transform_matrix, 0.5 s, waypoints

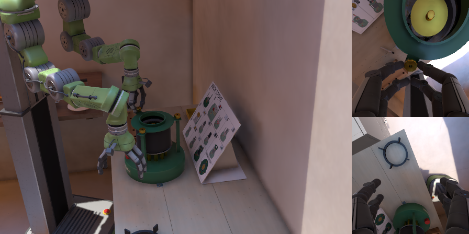R 551 -481 248, 0 0 -100, -100 -5 0, 119, tips 19 -67 146, 18 68 147, -18 67 147, -18 -68 147. L 434 -43 245, 0 0 -100, -25 -97 0, 24, tips 19 20 147, 18 -20 147, -18 -8 142, -18 8 143. Base. Camera 1011 -1473 1034, -23 84 -48, 97 25 -2
right matrix: 0.049 -0.999 0.003 0.551 -0.999 -0.049 0.000 -0.481 0.001 -0.003 -1.000 0.248; gripper: 0.119; thumb: 0.019 -0.067 0.146; index: 0.018 0.068 0.147; middle: -0.018 0.067 0.147; ring: -0.018 -0.068 0.147
left matrix: 0.969 -0.246 0.002 0.434 -0.246 -0.969 0.000 -0.043 0.002 -0.001 -1.000 0.245; gripper: 0.024; thumb: 0.019 0.020 0.147; index: 0.018 -0.020 0.147; middle: -0.018 -0.008 0.142; ring: -0.018 0.008 0.143
base: 0.000 0.000 0.000

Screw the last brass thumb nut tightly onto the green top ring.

right matrix: 0.049 -0.999 0.003 0.550 -0.999 -0.049 0.000 -0.481 0.000 -0.003 -1.000 0.249; ring: -0.018 -0.067 0.147
left matrix: 0.641 0.767 -0.002 0.440 0.767 -0.641 0.003 -0.061 0.001 -0.003 -1.000 0.250; gripper: 0.034; thumb: 0.019 0.025 0.147; index: 0.018 -0.026 0.147; middle: -0.018 -0.024 0.146; ring: -0.018 0.023 0.146
